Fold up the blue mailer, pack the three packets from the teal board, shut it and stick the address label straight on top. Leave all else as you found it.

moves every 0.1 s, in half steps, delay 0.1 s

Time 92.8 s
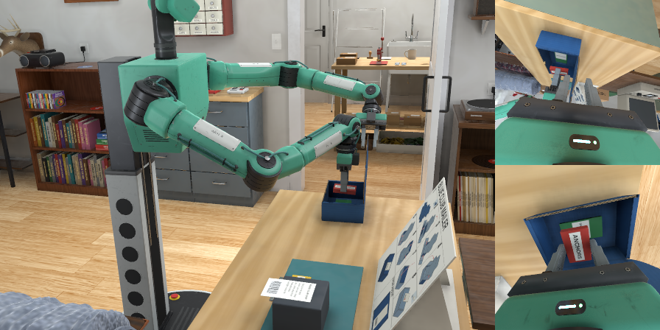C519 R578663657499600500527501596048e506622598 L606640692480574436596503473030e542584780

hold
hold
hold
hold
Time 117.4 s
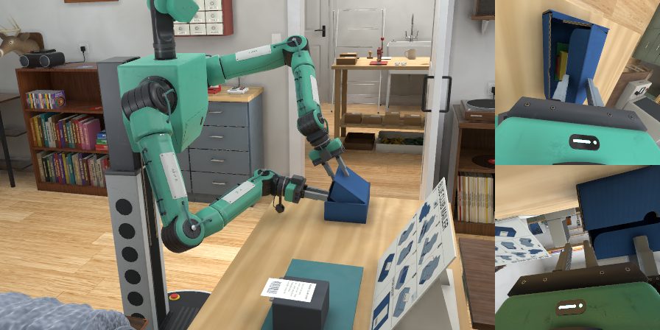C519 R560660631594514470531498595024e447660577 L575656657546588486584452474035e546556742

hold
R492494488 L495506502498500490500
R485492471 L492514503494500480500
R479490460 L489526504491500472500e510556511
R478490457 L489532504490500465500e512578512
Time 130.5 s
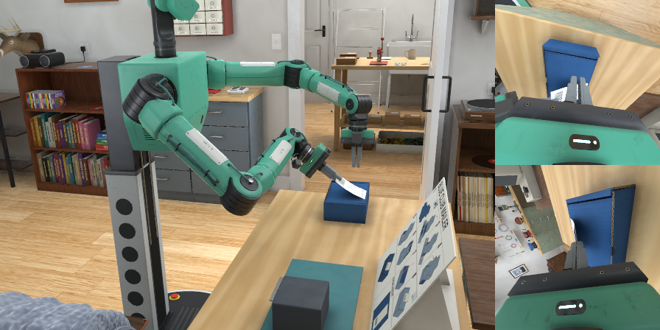C519 R573656653574563477440578518000e489635583 L590652665495599485596500471000e547580754

R489526506 L490530410513500495500e497512380
R490526502 L487546422509500495500
R493522501 L485558436505500498500
R497514501 L488552464503500499500
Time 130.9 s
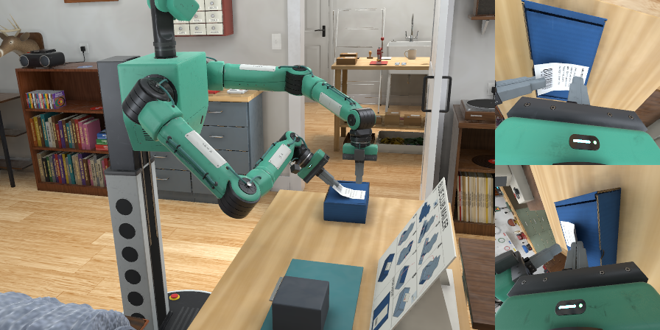C519 R571662654573564478439577519000e488638584 L588662648497600493596500470000e546585733

R497510501 L494536489
L499522502
L497518503
L497516501
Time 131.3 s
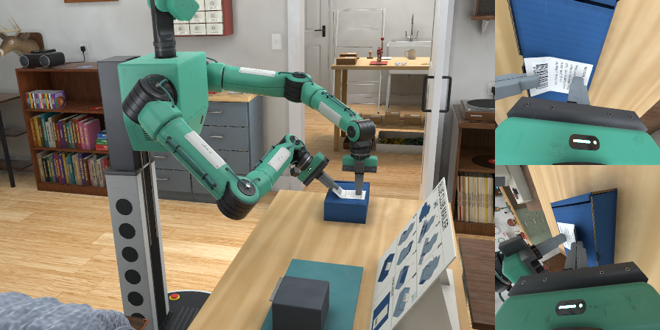C519 R571663653573564477439577519000e487638583 L588667647498600493596500470000e546588730

hold
hold
R500500500
hold
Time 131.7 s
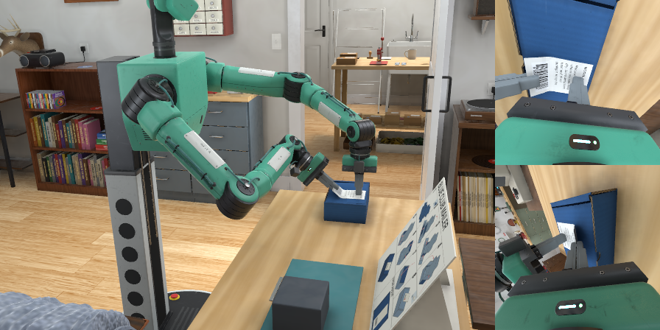C519 R571663653574564477439577519000e487638584 L588667647498600494596500470000e545588729

hold
hold
R500500500500500500514
hold
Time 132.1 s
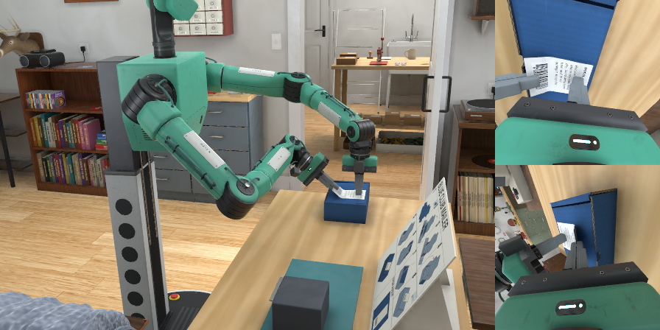C519 R571663653574564477439577519000e487638584 L588667647498600494596500470000e545588729

hold
hold
hold
R492490503
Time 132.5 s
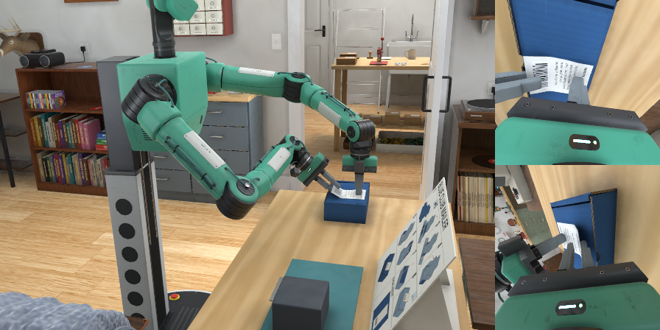C519 R571664653574564477439577519014e487638584 L588667647498600494596500470000e545588729

R481480507 L497514503
R466466511 L492500503
R456454511 L484480506
R441454484 L466478511
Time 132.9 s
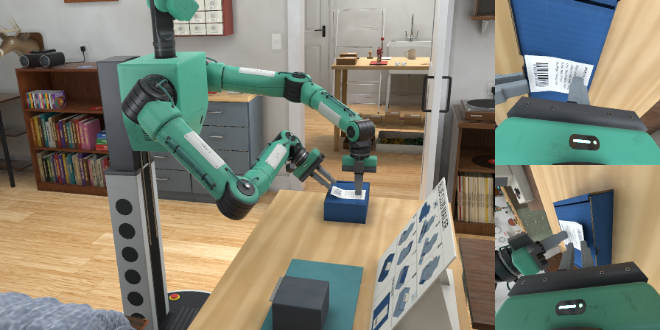C519 R567659655574564478439577519014e487638583 L587667647498600494596500470000e546588730

R429464448500500500526 L445486519
R429474419 L451510515
R437474407e441476412 L477524507
R446476401 L495526502
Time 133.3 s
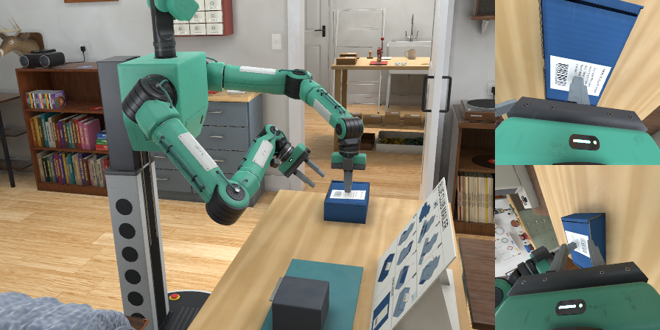C519 R552651640574564478439577519040e477636568 L579667650498600493596500470000e547588737

R452478403
R466486434 L495496502e500494496
R486492472 L487478505
L468478512
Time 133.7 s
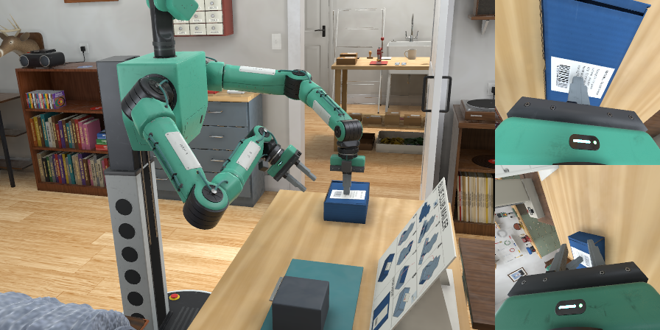C519 R545648626574564478439577519040e467631555 L578666649498600493596500470000e547587737

L449492521
L454512519
L476526509
R499500502 L493524501500500500500
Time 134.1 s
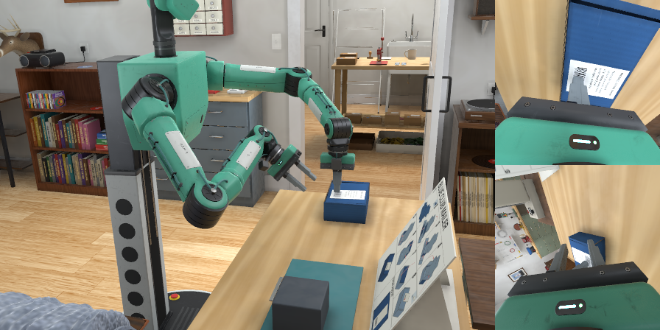C519 R545648626573564478439577519040e466630555 L570666652498600493596500470000e547585743

L498512499
hold
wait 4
R502500501
hold
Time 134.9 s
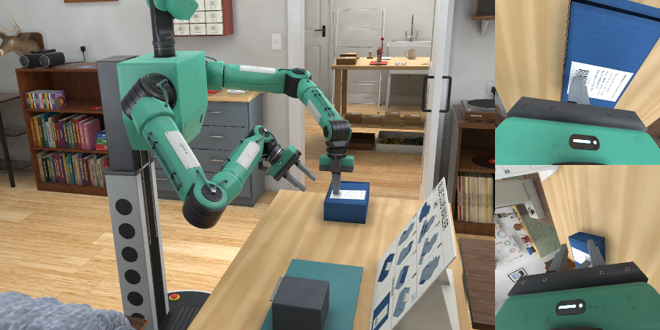C519 R545648626573564478439577519040e467630555 L570668652499600494596499471000e547587742

hold
hold
L507472514497500503540e503482517
L521438531492500503540
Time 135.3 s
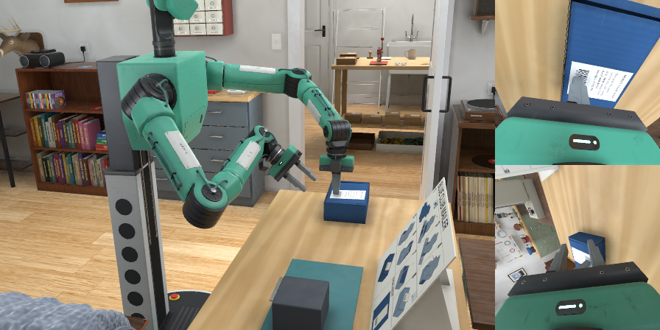C519 R546648626573564478439577519040e467630555 L570667653498600493596500470000e547587742

L541426556488500501540
R496494505 L549442575488500503538
L554456584486500507500
L559458584484500506500e490494579
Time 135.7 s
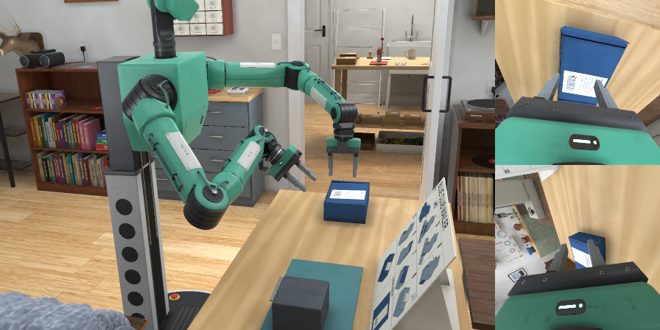C519 R545648626573564478439577519040e467631555 L580653667495599484596500471070e547581760

L559458582485500504500e487494571
L555460578488500503500e489496559
Re503498499 L532474550492500503500
hold
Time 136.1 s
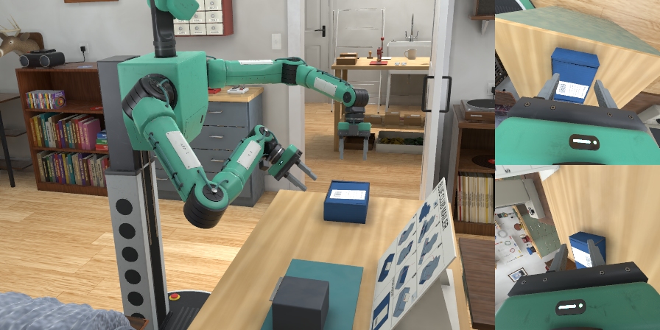C519 R545648627573564478439577519040e467631555 L591647682493597475596500471070e544580773

L501494498
hold
hold
hold
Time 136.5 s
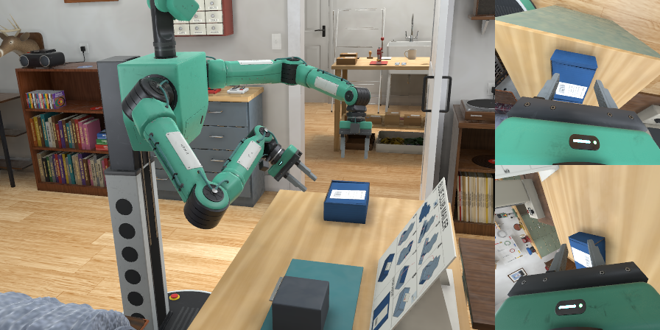C519 R546648626573564478439577519040e467631555 L591646682492597475596500471070e544579773

hold
hold
hold
hold
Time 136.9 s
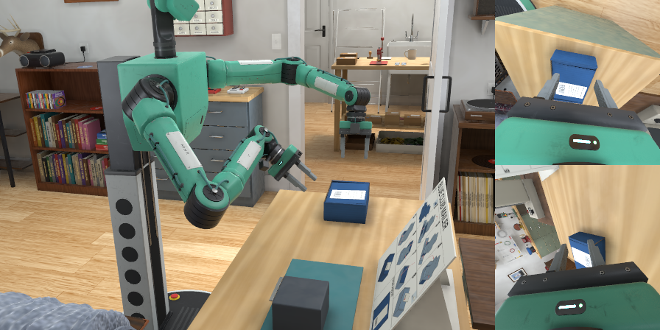C519 R546648626573564478439577519040e467631555 L591646682493597475596500471070e544579773

hold
hold
hold
hold
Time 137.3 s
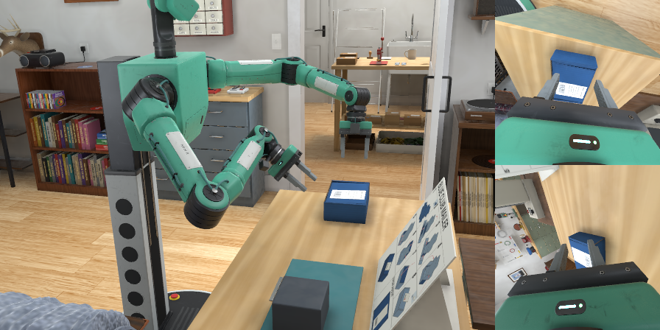C519 R546648626573564478439577519040e467631555 L591646682493597475596500471070e544579773

done
